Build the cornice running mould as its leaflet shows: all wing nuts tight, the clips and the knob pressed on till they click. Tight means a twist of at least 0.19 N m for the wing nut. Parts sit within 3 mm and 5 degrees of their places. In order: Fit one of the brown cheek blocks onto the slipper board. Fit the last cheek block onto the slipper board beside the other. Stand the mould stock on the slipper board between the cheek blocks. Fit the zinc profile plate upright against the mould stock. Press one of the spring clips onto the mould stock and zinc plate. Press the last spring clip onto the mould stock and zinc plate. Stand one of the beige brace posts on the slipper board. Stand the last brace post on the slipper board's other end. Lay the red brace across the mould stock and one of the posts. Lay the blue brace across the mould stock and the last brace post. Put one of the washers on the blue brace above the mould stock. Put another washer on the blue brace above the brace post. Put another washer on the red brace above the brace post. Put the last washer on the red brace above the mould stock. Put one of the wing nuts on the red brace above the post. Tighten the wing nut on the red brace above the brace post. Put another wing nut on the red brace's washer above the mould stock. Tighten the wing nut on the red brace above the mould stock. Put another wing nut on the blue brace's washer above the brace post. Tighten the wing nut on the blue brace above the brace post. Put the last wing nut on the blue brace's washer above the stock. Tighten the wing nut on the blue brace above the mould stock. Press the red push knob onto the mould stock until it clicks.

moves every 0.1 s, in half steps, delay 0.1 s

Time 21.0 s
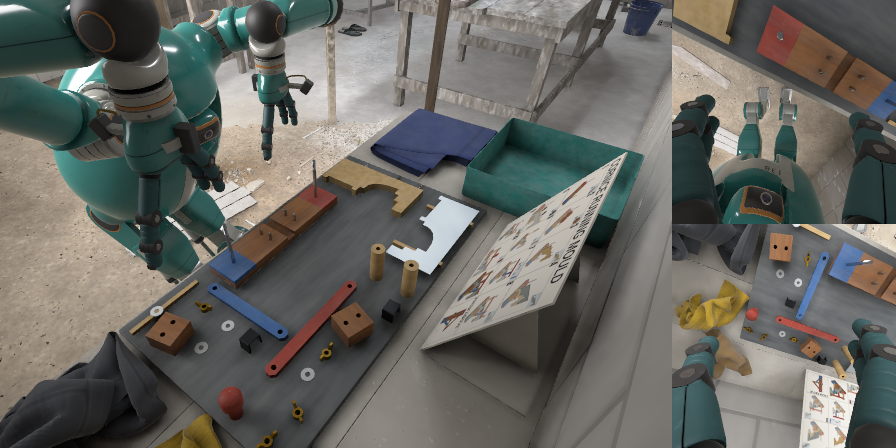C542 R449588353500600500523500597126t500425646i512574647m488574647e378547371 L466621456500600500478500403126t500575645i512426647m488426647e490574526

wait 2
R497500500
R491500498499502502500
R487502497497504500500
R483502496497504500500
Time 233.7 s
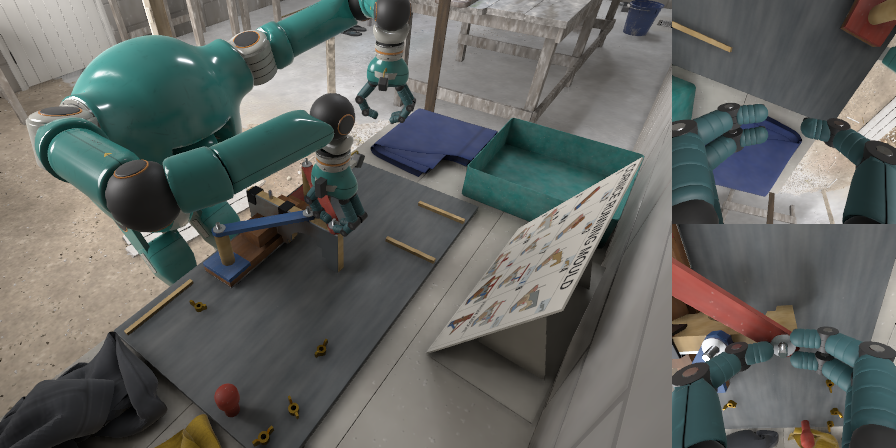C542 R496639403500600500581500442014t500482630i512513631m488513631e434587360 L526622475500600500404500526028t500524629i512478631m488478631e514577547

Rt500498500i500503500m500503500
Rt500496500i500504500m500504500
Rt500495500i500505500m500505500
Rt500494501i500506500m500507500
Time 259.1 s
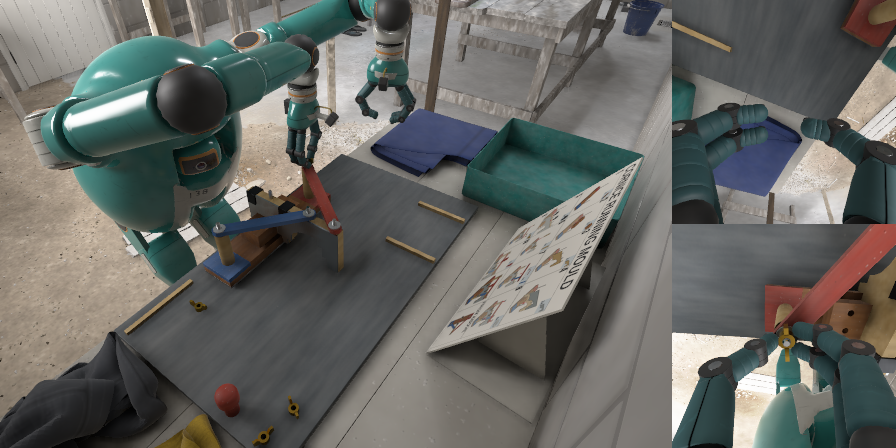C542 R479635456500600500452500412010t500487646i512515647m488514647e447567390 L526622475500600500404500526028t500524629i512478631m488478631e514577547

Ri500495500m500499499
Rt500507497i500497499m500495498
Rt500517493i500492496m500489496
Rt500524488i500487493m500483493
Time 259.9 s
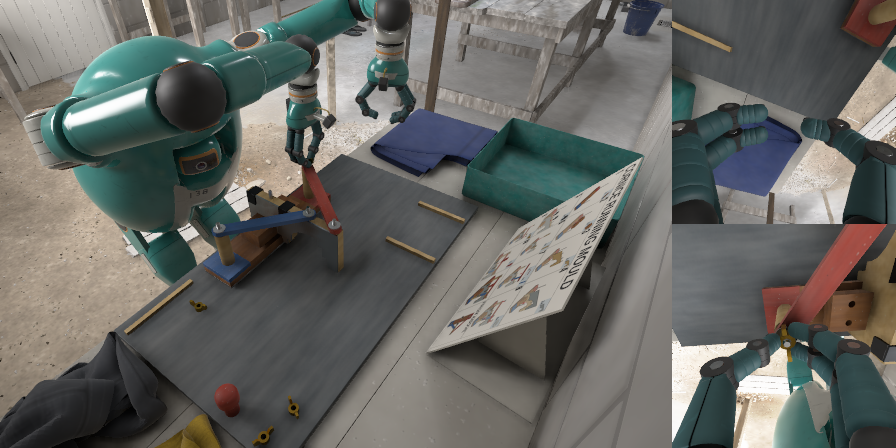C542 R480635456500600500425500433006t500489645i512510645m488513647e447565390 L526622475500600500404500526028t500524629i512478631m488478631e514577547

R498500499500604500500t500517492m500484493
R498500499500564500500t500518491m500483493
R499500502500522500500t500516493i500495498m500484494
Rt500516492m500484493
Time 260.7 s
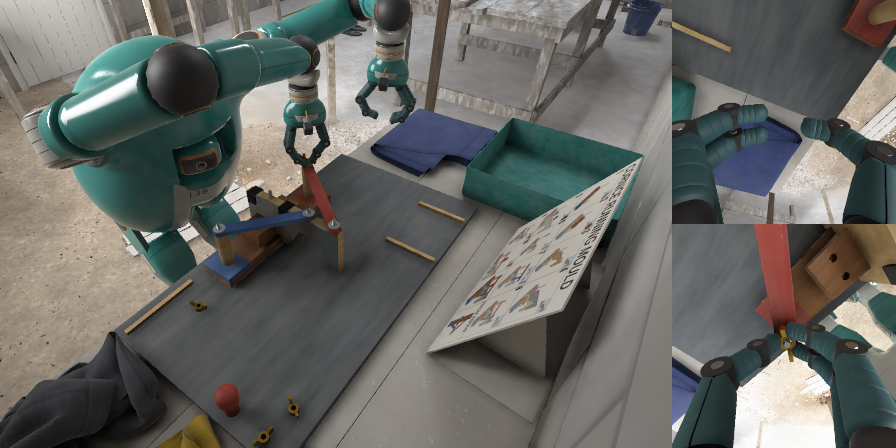C542 R480635455500600500401500489005t500489645i512509645m488513647e445560392 L526622475500600500404500526028t500524629i512478631m488478631e514577547

R498500499498588499500
R498500499500590500500
R498500499500590500500e487470515
R497500500500590500500
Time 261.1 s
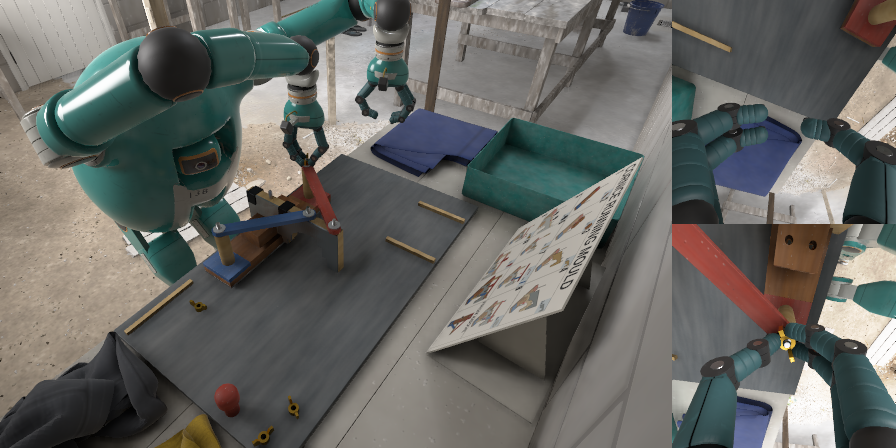C542 R479635455500600500415500553005t500489646i512509645m488514647e442555394 L526622475500600500404500526028t500524629i512478631m488478631e514577547

R499500502500582500500t500513494i500499499m500486494
R499500502500570500500
R499500502500562500500t500512495m500487495
R499500502500556500500m500484494e497496500
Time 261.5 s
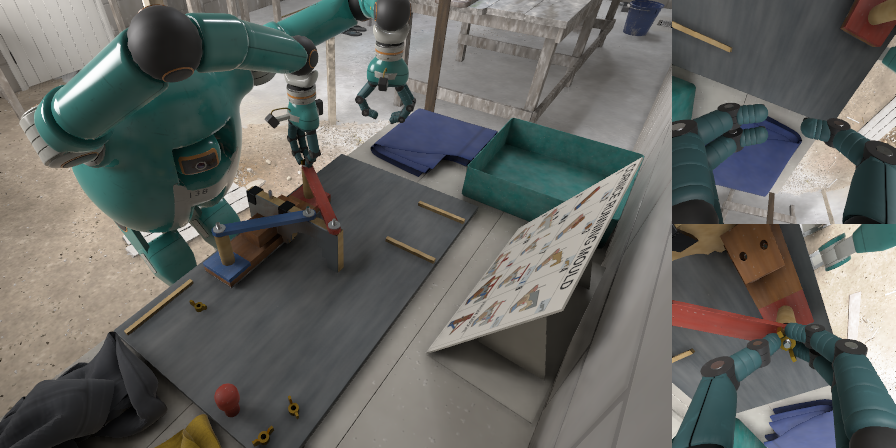C542 R479635455500600500456500590006t500489646i512509645m488515647e440550397 L526622475500600500404500526028t500524629i512478631m488478631e514577547

R499500502500552500500t500513494m500482493
R499500502500546500500t500514493m500483493
R500500503498528499500
R502500501i500499500m500484494
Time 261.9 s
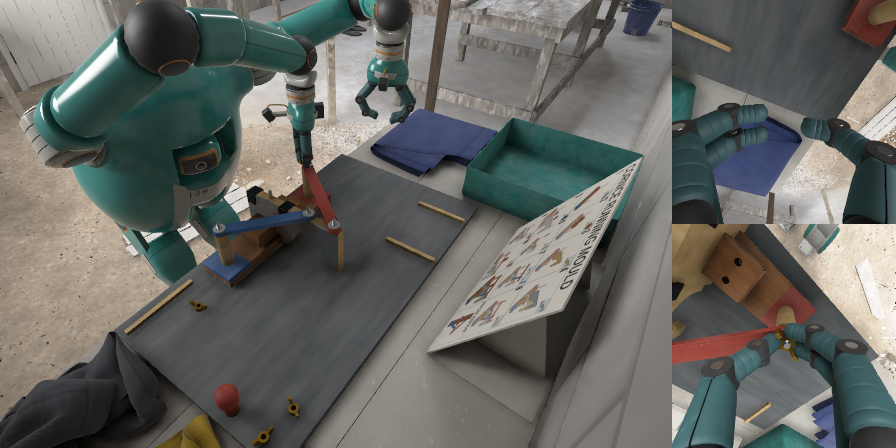C542 R478635455500600500485500599007t500488646i512508645m488516648e440549398 L526622475500600500404500526028t500524629i512478631m488478631e514577547

Rt500515493m500481492
Rt500516493i500498500m500480492
R502500501500498500500m500480491
R504500501500478500500m500480492
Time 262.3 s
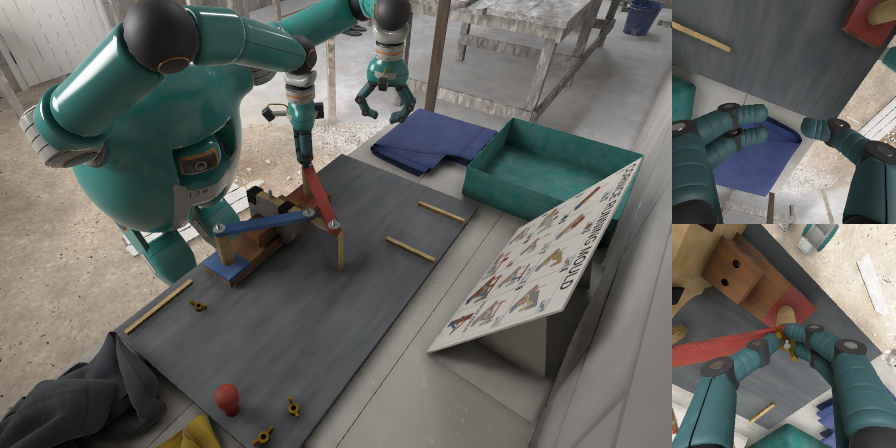C542 R478635455500600500485500599006t500489646i512508645m488515647e440549398 L526622475500600500404500526028t500524629i512478631m488478631e514577547

R506500502500460500500t500512495i500499500m500486495
R506500502500468500500t500504499m500495499
Rt500499500i500500499m500502500
Rt500497500i500502500m500503500
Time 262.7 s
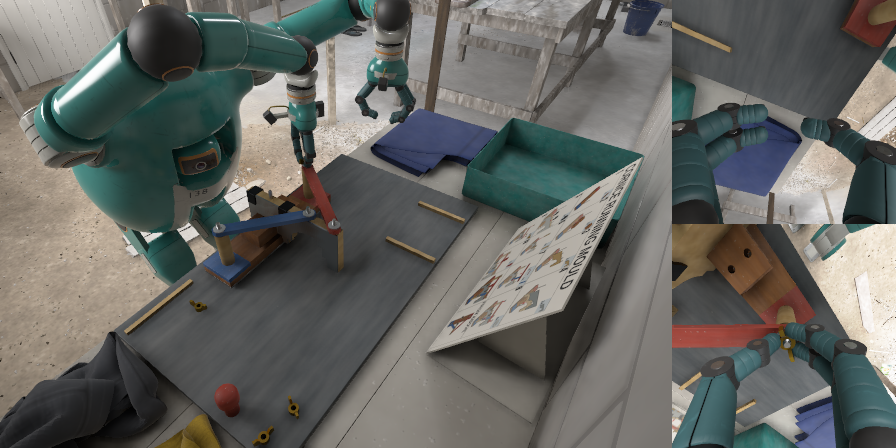C542 R479635455500600500466500594007t500488646i512509646m488515647e441551397 L526622475500600500404500526028t500524629i512478631m488478631e514577547

Rt500496499i500503499m500505500
Rt500496499i500504500m500506500
Rt500487500i500514501m500511500
Rt500485500i500521501m500512499
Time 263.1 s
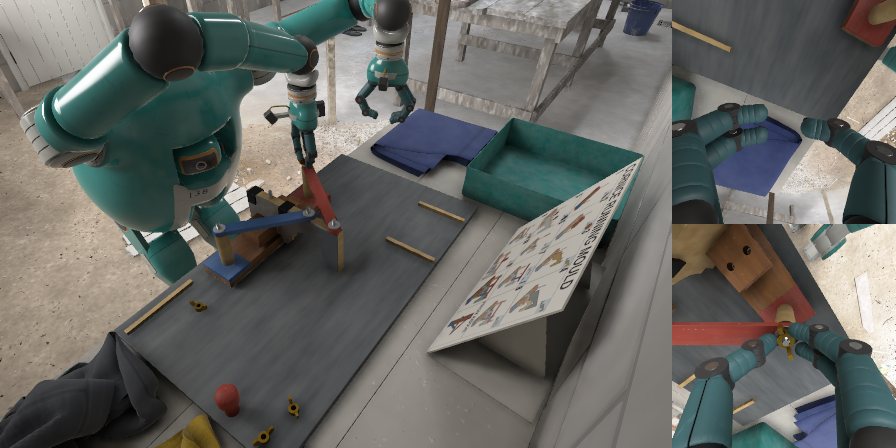C542 R479635455500600500466500594019t500482645i512515645m488521647e441551397 L526622475500600500404500526028t500524629i512478631m488478631e514577547

Ri500517501m500508499
Ri500508501
Rt500498500i500501500m500501500
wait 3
R500496500
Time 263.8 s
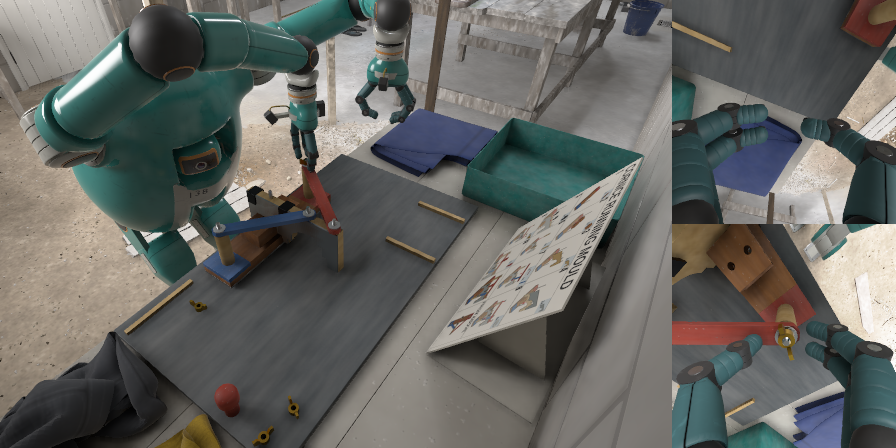C542 R479635455500600500465500594042t500470646i512529646m488529647e441551397 L526622475500600500404500526028t500524629i512478631m488478631e514577547

R499492502500492500500
R499494502500456500500
R502498501502416501500
R502500501502398501500
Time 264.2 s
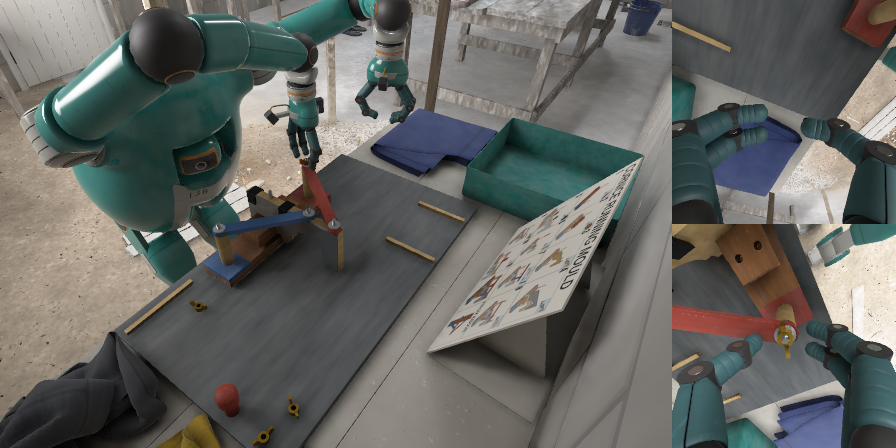C542 R479634455500600500437500578042t500470646i512529646m488529647e442553395 L526622475500600500404500526028t500524629i512478631m488478631e514577547

R502500501500396500500
R500500500500396500500
R499500502500394500500
R500500500500394500500
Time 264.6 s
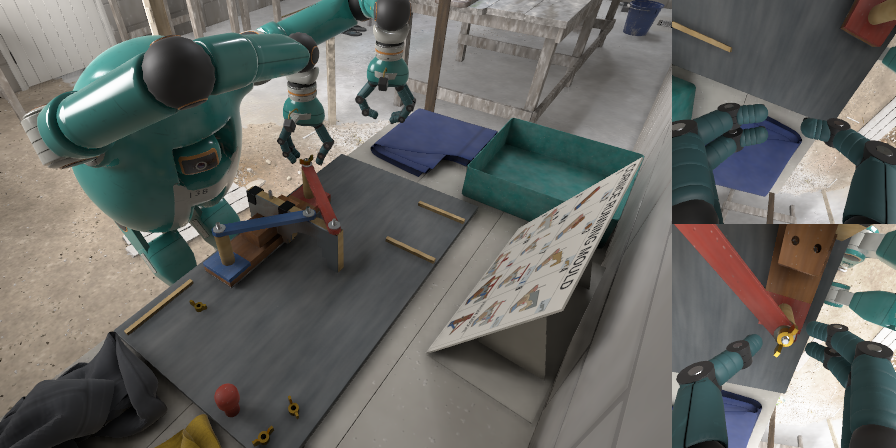C542 R479634455500600500400500509042t500470646i512529646m488529647e445561391 L526622475500600500404500526028t500524629i512478631m488478631e514577547

R500502503500394500500
R500502503502394501500
R499500502502394501500
R500500500500396500500e505518494
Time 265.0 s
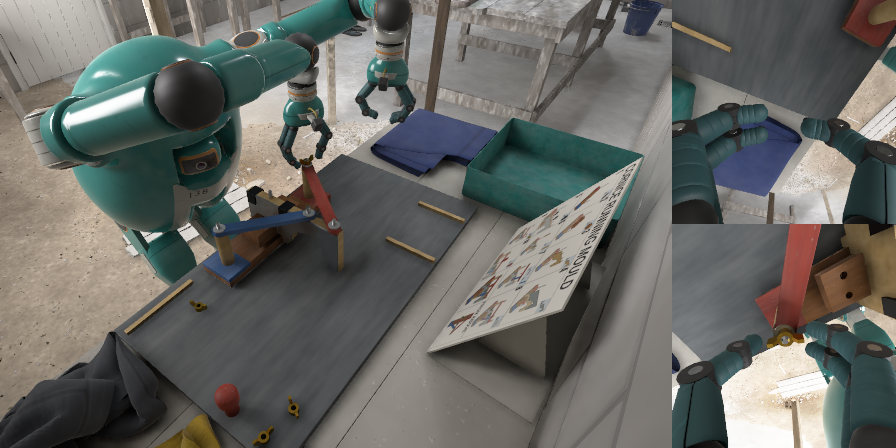C542 R479634456500600500424500435042t500470646i512529646m488529647e447568389 L526622475500600500404500526028t500524629i512478631m488478631e514577547

R500500500500396500500
R499500502500394500500
R499502502500394500500
R497504500500394500500
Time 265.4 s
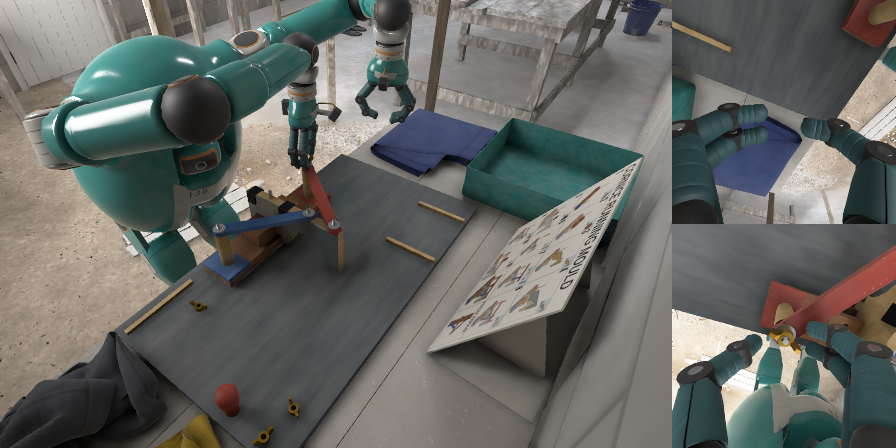C542 R479634456500600500493500400042t500470646i512529646m488529647e449572388 L526622475500600500404500526028t500524629i512478631m488478631e514577547

R497506500502402501500t500504500i500496500m500496500
R499506502502440501500t500505500i500495500m500495500
R502502501500478500500t500505500m500495500
R500500500t500505500i500495500m500495500
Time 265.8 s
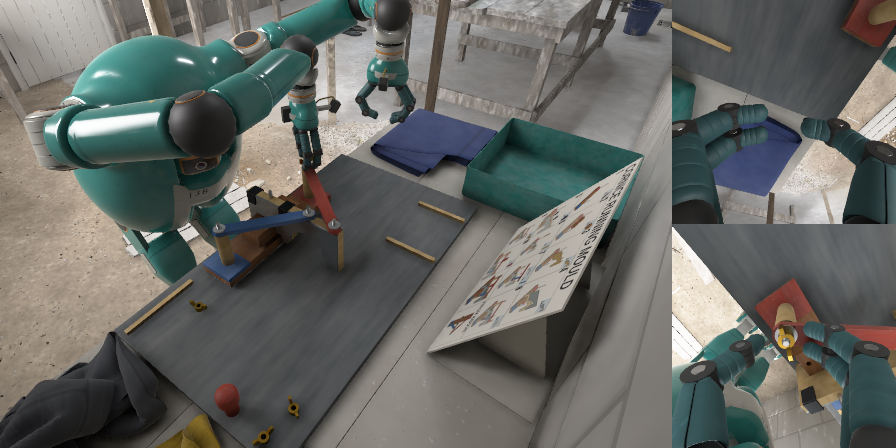C542 R479635456500600500540500408034t500474645i512525646m488525647e450576388 L526622475500600500404500526028t500524629i512478631m488478631e514577547

Rt500505500i500495500m500495500
Rt500505500m500495500
Rt500505500i500495500m500495500
Rt500505500i500495500m500495500
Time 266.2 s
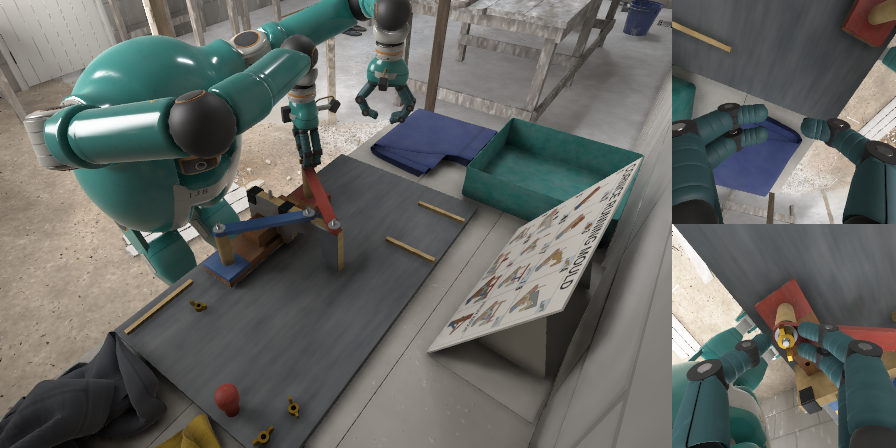C542 R479635456500600500540500408023t500480645i512521646m488520647e450576388 L526622475500600500404500526028t500524629i512478631m488478631e514577547

Rt500505500m500495500
Rt500505500i500495500m500495500
Rt500505500i500495500m500495500
Rt500505500m500495500
